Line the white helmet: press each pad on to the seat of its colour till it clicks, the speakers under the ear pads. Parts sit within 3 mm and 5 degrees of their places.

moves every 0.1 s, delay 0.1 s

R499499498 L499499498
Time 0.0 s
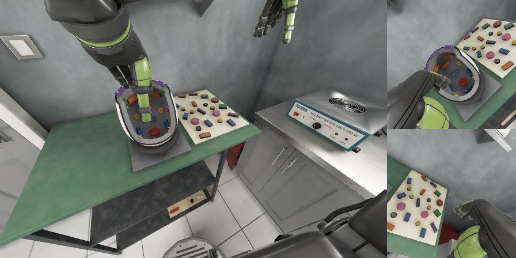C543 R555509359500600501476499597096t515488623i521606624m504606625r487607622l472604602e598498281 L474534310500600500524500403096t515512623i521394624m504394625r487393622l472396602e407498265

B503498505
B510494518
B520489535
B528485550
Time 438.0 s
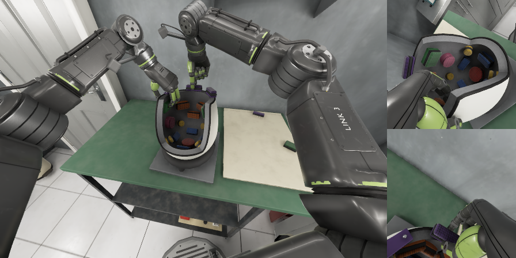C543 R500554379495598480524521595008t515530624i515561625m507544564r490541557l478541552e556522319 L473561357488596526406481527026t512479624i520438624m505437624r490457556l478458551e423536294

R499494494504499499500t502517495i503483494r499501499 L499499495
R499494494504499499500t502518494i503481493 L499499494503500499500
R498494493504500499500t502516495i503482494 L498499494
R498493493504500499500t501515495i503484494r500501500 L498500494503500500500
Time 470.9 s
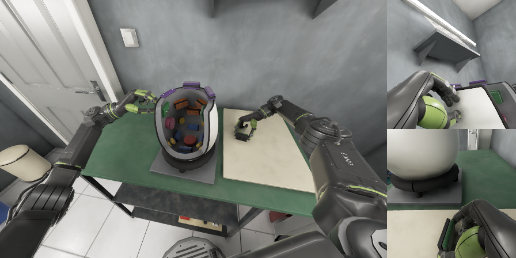C543 R561613364471576441409497541031t515515624i515577625m506544573r490540564l479539558e594566311 L462565355594533497469586460012t515467624i524440626m506440625r490460566l479461559e405589277

Rt504546483i506454481m500500497r500500497l501500498
Rt503537489i504460487m500500497r500500497l501501498
Rt503527493i503466491m500500497r500500497l501501498
R499495498t503519497i499475495m500500497r500500497l500500498
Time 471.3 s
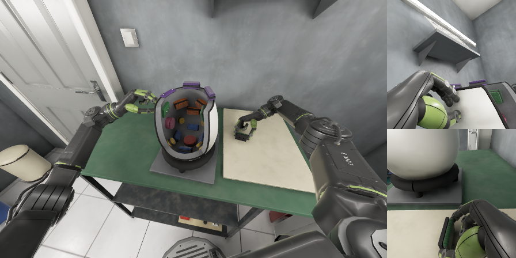C543 R561613364471576441409497541029t514517624i522579626m506544569r490540561l479540555e594566311 L462565355594533497469586460012t515467624i524440626m506440625r490460566l479461559e405589278

R499491499t504513498i494482496m500500497l500500498
R499486499t504510499i497486498m500500497r500501497l500500498
R499484498t502509499i499490499m500500497l500501498
R499489497i501491499m500501498
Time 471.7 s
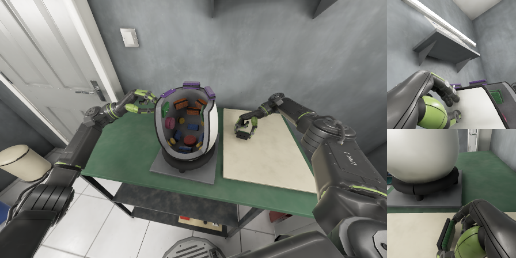C543 R561609364471576441409497541032t517514625i514577625m506544565r491540558l479540553e594564311 L462565355594533497469586460012t515467624i524440626m506440625r490460566l479461559e405589277

Rt500514498i502487498r499502499l500501499
Rt500521497i502480497
Rt501526495i503475495l500501500
Rt501527494i503474494m500500499
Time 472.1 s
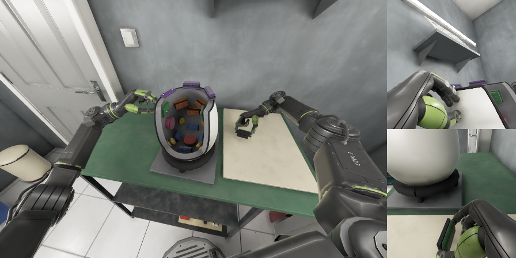C543 R561608364471576441409497541032t516514624i514577625m506545564r490542557l478541551e595563311 L462565355594533497469586460012t515467624i524440626m506440625r490460566l479461559e405589278

Rt501524495i504476494r500501499l500501500
Rt500522496i503478495l500500499
R499499497t500519497i503480496
Rt500519497i502482497
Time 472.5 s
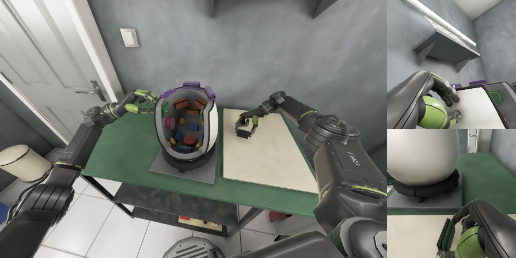C543 R561608364471576441409497541032t516514624i515577625m506545563r490543556l478542551e595563311 L462565355594533497469586460012t515467624i524440626m506440625r490460566l479461559e405589278

R499498498t500518497i501483497
Rt500517497i501484497
hold
R498493498t500517498
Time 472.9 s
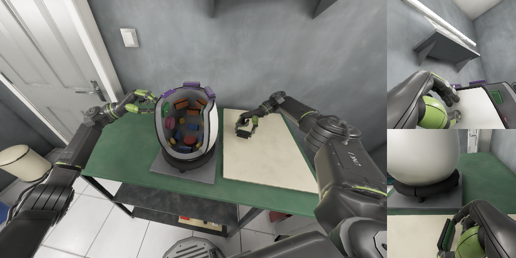C543 R561608364471576441409497541032t516514624i514577625m506545563r490543556l478542551e596563310 L462565355594533497469586460012t515467624i524440626m506440625r490460566l479461559e405589277

R496483499500502499500t500519497i502483497e504490500
R491473501499506499500t501520497i503481497e509485496
R484466504498512498500t501521496
R476460507497518498500i502480496
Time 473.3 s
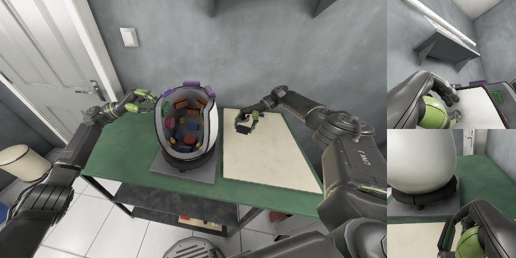C543 R558599364468575442412498547032t515514624i515577625m506545563r490543556l478542551e599559309 L462564355594533497469586460012t515467624i524440626m506440625r490460566l479461559e405589277

R471455509496523499500
R468452509496526500500
R467452508496527502500
R467451508496527505500t501520497i503480496e511483488
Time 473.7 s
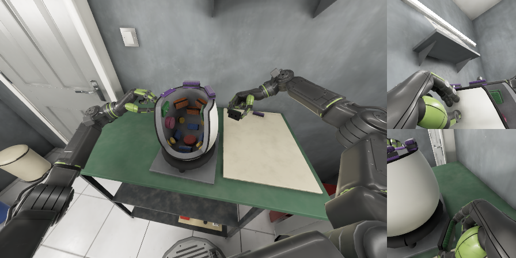C543 R545580369450573453433503574032t515514624i514577625m506545563r490543556l478542551e606552303 L462564355594533497469586460012t515467624i524440626m506440625r490460566l479461559e405589278

R468452507496526508500e509483489
R468453505497525511500t501518498i502482497
R468454503497523512500
R469456500498519513500
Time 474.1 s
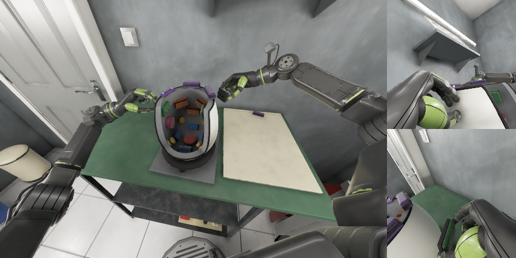C543 R530558373427562473466501594032t515514624i515577625m506545563r490543556l478542551e611545298 L462564355594533497469586460012t515467624i524440626m506440625r490460566l479461559e405589278

R471461497499515513500
R472466494499511512500
R473471491499508510500i502483497
R471477486500506507500t501517497e496485501
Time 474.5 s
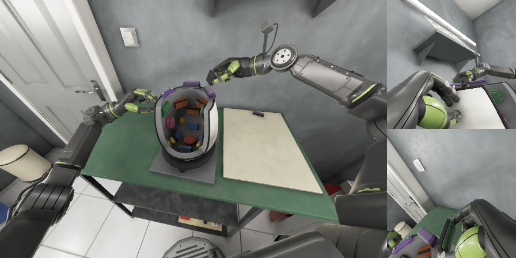C543 R517542372413547488486498599032t515514625i514577625m506545563r490543556l478542551e611541297 L462564355594533497469586460012t515467624i524440626m506440625r490460566l479461559e405589278

R467481481502504504500
R462488475505502498500
R458498469508500490500t501519497i503482497
R458508468510500484500
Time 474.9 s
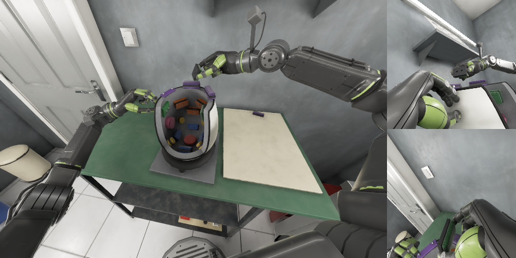C543 R502536364412547495490493599032t515514624i514577625m506545563r490543556l478542551e609534298 L462564355594533497469586460012t515467624i524440626m506440625r490460566l479461559e405589278

R462517471510502481500
R469524475508505481500t501521497i502480496
R475530479505509483500t501522496i501479495e470481515
R482532484501512488500e470485515
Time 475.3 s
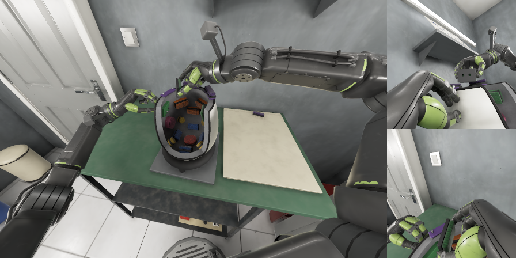C543 R487546353428569507492482598032t515514624i516577626m506545563r490543556l478542551e599524303 L462564355594533497469586460012t515467624i524440626m506440625r490460566l479461559e406589278

R488532488497516494500i502479496e471492515
R493529493495517499500i503480496e474499515
R494524496494516504500t501520497e478504514
R495518498495513506500
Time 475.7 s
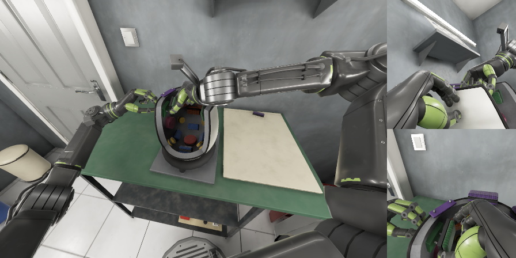C543 R483560349436575519514487598032t515514624i515577625m506545563r490543556l478542551e587520309 L462564355595533497469586460012t515467624i524440626m506440625r490460566l479461559e406589278

R496512499497509506500
R497505499498505504500
R499501499
R500499499
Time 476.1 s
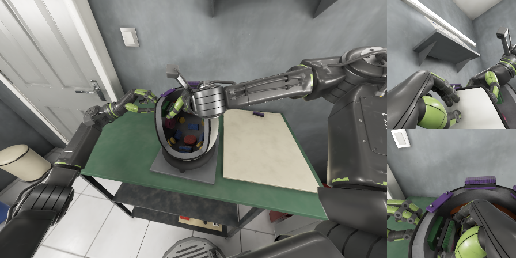C543 R481565349433571523526493596032t515514624i515577625m506545563r490543556l478542551e582522313 L462564355594533497469586460012t515467624i524440626m506440625r490460566l479461559e406589278

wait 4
R501499500
hold
hold
hold
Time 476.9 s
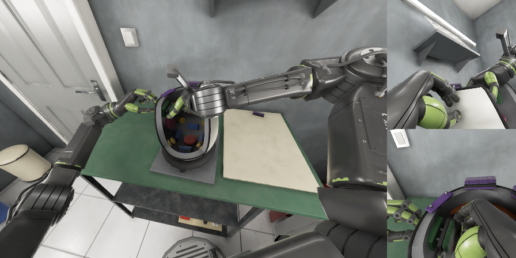C543 R481565350433571523526493596032t515514624i515577625m506545563r490543556l478542551e582522313 L462564355594533497469586460012t515467624i524440626m506440625r490460566l479461559e406589278

R500500500500500502500
R499500500500501503500
R498500500
R498499499501500502500
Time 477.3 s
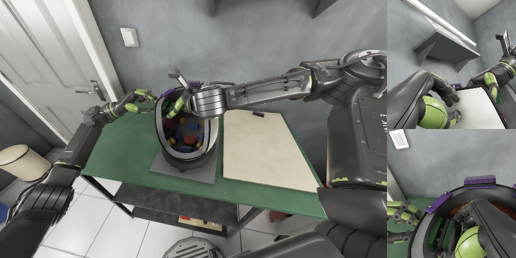C543 R481565350432569524527494596032t515514624i515577625m506545563r490543556l478542551e582523313 L462564355594533497469586460012t515467624i524440626m506440625r490460566l479461559e406589278

R498499499501500503500
R498499499501500504500
hold
hold
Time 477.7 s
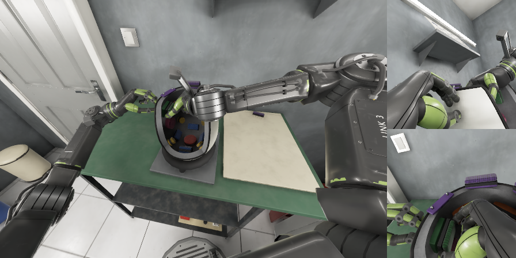C543 R479565350429566524527494596032t515514624i515577625m506545563r490543556l478542551e582525314 L462564355594533497469586460012t515467624i524440626m506440625r490460566l479461559e406589278

R500499499
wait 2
R498499499500499502500
R497499499500499503500
R497499499500500503500
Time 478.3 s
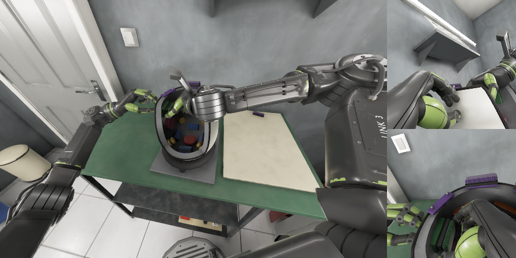C543 R479565350428565524527494596032t514514624i515577625m506545563r490543556l478542551e582526314 L462564355594533497469586460012t515467624i524440626m506440625r490460566l479461559e406589278

R497498499500500503500t502521497
hold
hold
R497498499t504526495i503476495l501500501
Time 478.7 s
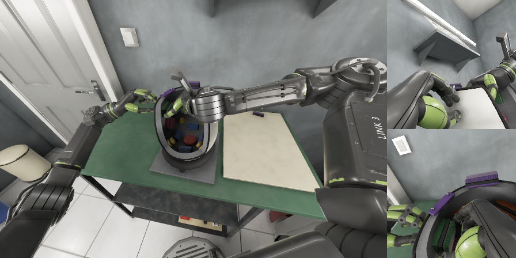C543 R478565351425562524527495596032t514514624i514577625m506545563r490543556l478542551e582527315 L462564355594533497469586460011t515467624i524440626m506440625r490460566l479461559e406589278

R496498498t506544486i506460485m500500501r500499501 Li499499500
R495498496t508557474i509447473 L502499498
R494498496 L504499498
R491498496i510445471r500501499e492496502 L505500497i500498500
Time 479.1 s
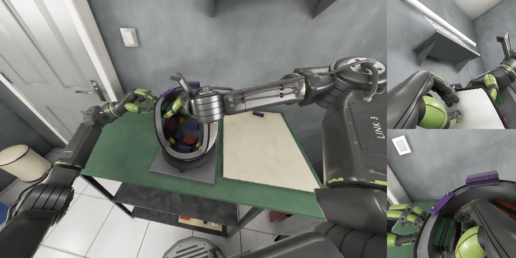C543 R477565350425562524527496596029t513518624i515579625m506545564r490542557l479542551e582527315 L462564355595532497469586460011t515467624i523441625m506440625r490460566l479461559e405589278

R490497497t509551476i510441471m500500499 L506501497i501497500
R490497499t510547478i511438471l500500499 L508501497
R490497501 L509501497i502495502
R491496501t510547477i511438475 L509502496
